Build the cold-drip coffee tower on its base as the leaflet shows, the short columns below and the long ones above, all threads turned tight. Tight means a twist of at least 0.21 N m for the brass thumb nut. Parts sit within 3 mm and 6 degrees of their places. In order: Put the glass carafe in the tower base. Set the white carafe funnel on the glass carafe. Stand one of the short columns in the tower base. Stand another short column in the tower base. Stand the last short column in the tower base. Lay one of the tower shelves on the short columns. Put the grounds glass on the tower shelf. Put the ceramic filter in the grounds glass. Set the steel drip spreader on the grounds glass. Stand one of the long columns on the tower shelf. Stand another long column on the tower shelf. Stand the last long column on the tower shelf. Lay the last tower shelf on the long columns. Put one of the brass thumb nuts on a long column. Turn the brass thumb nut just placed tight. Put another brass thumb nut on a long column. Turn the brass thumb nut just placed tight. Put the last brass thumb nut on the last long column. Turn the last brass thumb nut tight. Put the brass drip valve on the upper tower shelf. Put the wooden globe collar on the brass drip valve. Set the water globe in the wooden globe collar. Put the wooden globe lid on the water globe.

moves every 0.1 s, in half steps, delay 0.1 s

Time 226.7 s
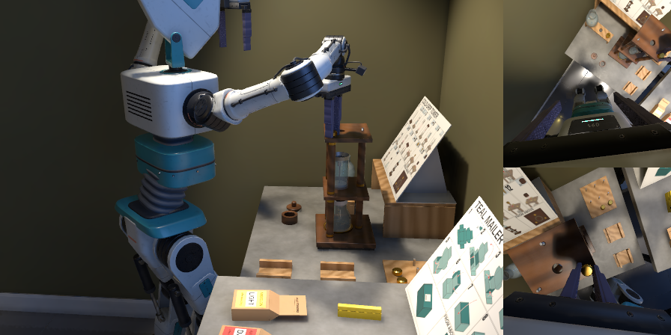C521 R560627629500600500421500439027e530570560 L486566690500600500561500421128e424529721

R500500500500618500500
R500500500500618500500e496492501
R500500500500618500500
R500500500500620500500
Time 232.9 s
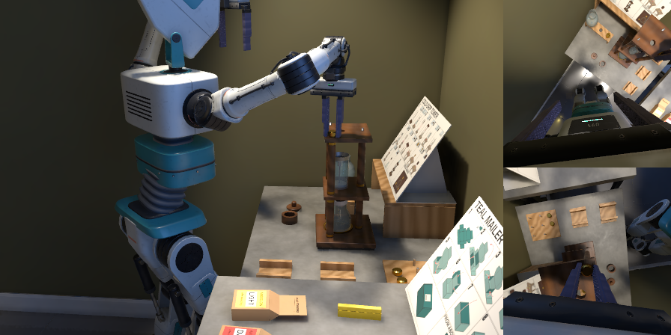C521 R560627628500600500420500559027e528565561 L486566690500600500561500421128e424529721

R501500502500606500500
R501500502500606500500e494488502
R500500500500606500500
R502500499500606500500
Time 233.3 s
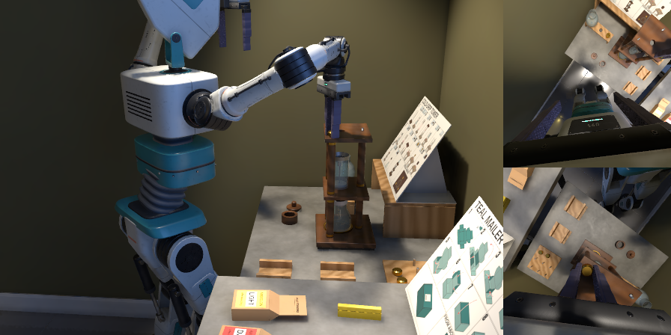C521 R560627629500600500487500599027e526562562 L486566690500600500561500421128e424529720

R502500499500604500500
R502500499500592500500
R502500499500578500500
R502500499500570500500
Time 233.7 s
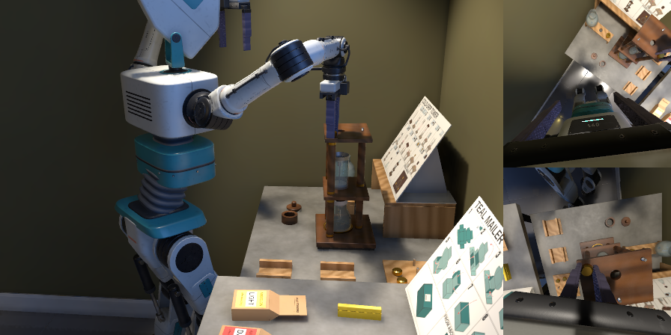C521 R560627629500600500553500585027e524558563 L486566690500600500561500421128e424529721

R502500499500570500500
R502500499500570500500
R500500500500570500500e494488505
R500500500500570500500
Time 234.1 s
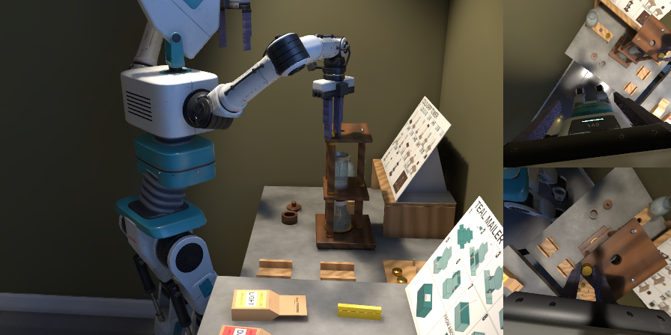C521 R560627628500600500588500548027e522555564 L486566690500600500561500421128e424529721

R500500500500570500500
R500500500500572500500
R501500502500568500500
R500500500500544500500
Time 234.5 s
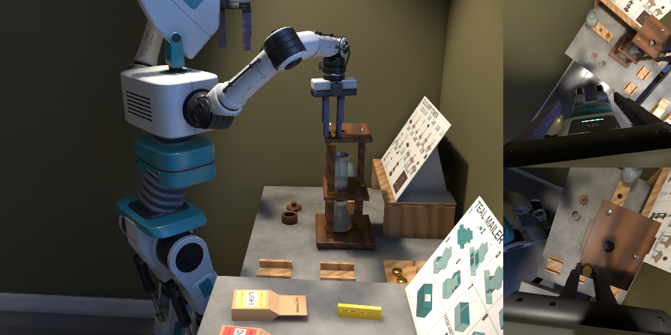C521 R560627628500600500600500499028e520551566 L486566690500600500561500421128e424529721

hold
hold
hold
R500500500500500500512
hold
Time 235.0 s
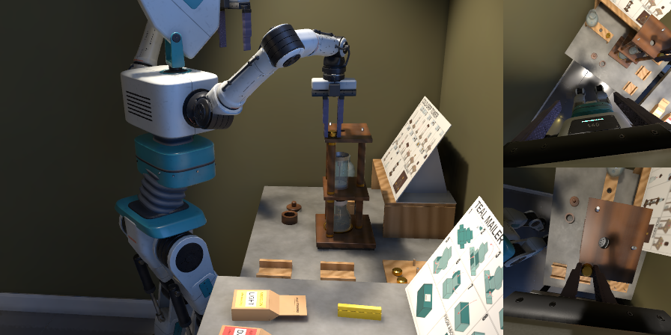C521 R560627629500600500600500492027e519550566 L486566690500600500561500421128e424529721

hold
hold
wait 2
R500500500500462500500
R500500500499422498500
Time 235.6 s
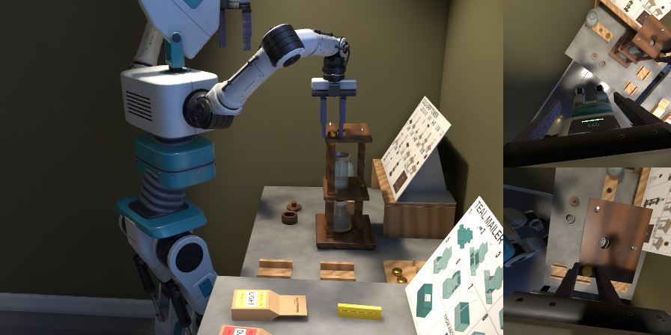C521 R560627629500600500600500495039e520551565 L486566690500600500561500421128e424529721

R500500500500408500500
R500500500500408500500
R500500500500408500500
R500500500500414500500
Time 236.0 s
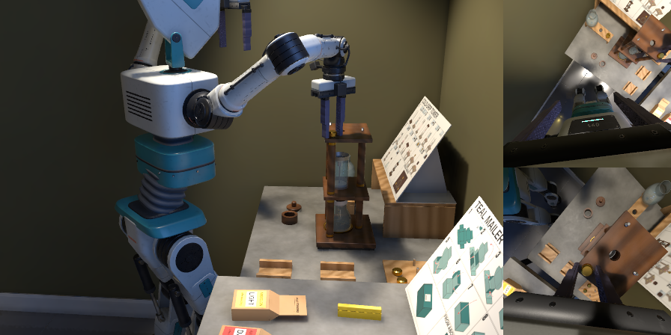C521 R560627629500600500580500560039e523557563 L486566690500600500561500421128e424529721

R500500500500448500500
R500500500500482500500
hold
R500500500500500500477
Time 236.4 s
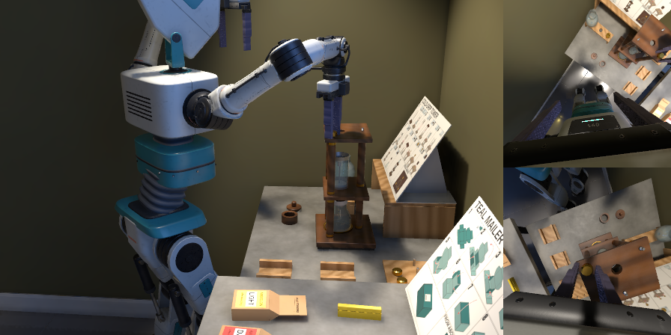C521 R560627628500600500557500582039e524558562 L486566690500600500561500421128e424529721

hold
hold
hold
R500500500500506500500
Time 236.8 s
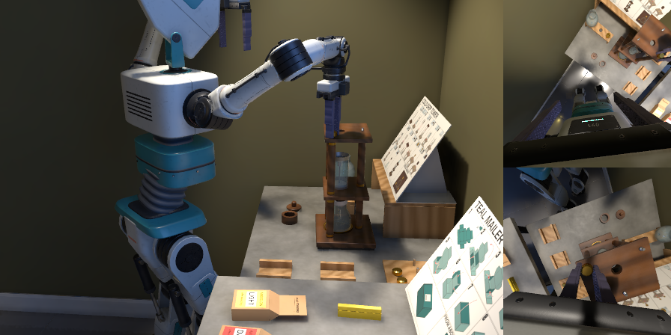C521 R560627629500600500557500582027e524558562 L486566690500600500561500421128e424529721

R500500500500530500500
R500500500500556500500
R500500500500568500500
R500500500500572500500
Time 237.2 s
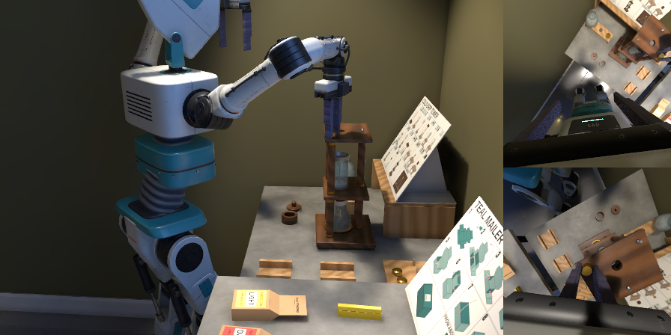C521 R560627629500600500577500564028e523555563 L486566690500600500561500421128e424529721

R500500500500572500500
R500500500502570499500
R500500500500572500500
R500500500500568500500
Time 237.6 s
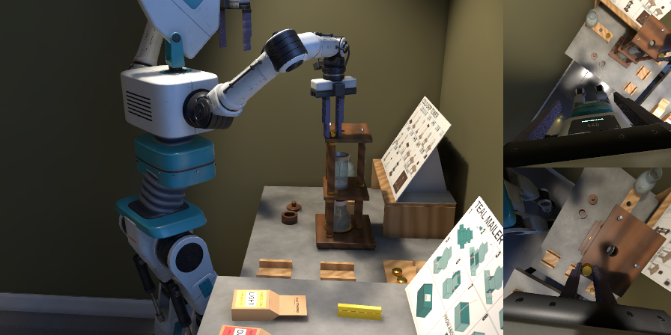C521 R560627629500600500598500517028e520551565 L486566690500600500561500421128e424529721

R500500500500542500500
R500500500500516500500
hold
hold
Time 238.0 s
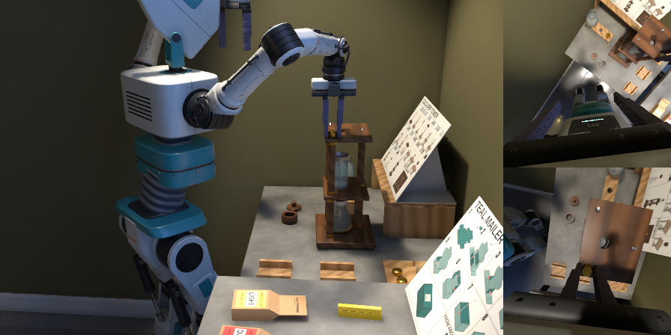C521 R560627629500600500600500492027e519549566 L486566690500600500561500421128e424529721

R500500500500500500512
hold
hold
hold
hold
